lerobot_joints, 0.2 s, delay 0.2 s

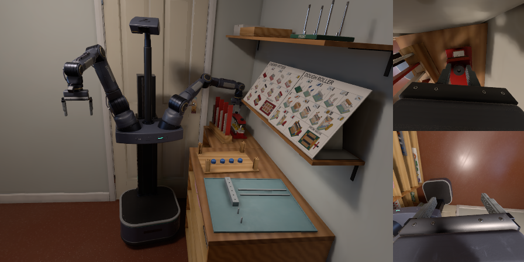R joints -11 1 -29 93 -19 81 -16, 362 -399 350, 0 0 -100, 0 -100 0, 110. L joints -47 -52 -113 46 -48 82 66, -130 764 167, -1 0 -100, 38 92 0, 35. Torso joints 575. Base. Camera 1693 -185 772, -88 29 -37, 29 96 7
{"right_j1.pos": -10.9, "right_j2.pos": 0.9, "right_j3.pos": -28.7, "right_j4.pos": 92.7, "right_j5.pos": -18.8, "right_j6.pos": 80.7, "right_j7.pos": -15.7, "right_grip.pos": 100, "left_j1.pos": -46.5, "left_j2.pos": -51.9, "left_j3.pos": -113.3, "left_j4.pos": 45.9, "left_j5.pos": -47.7, "left_j6.pos": 81.6, "left_j7.pos": 66.5, "left_grip.pos": 32, "t1.pos": 574.8, "forward.pos": 0.0, "left.pos": 0.0, "turn_left.pos": 0.0}

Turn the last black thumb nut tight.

{"right_j1.pos": -10.9, "right_j2.pos": 0.9, "right_j3.pos": -28.7, "right_j4.pos": 92.7, "right_j5.pos": -18.8, "right_j6.pos": 80.7, "right_j7.pos": -15.7, "right_grip.pos": 100, "left_j1.pos": -47.8, "left_j2.pos": -50.2, "left_j3.pos": -119.2, "left_j4.pos": 45.5, "left_j5.pos": -42.0, "left_j6.pos": 80.3, "left_j7.pos": 114.2, "left_grip.pos": 32, "t1.pos": 574.8, "forward.pos": 0.0, "left.pos": 0.0, "turn_left.pos": 0.0}
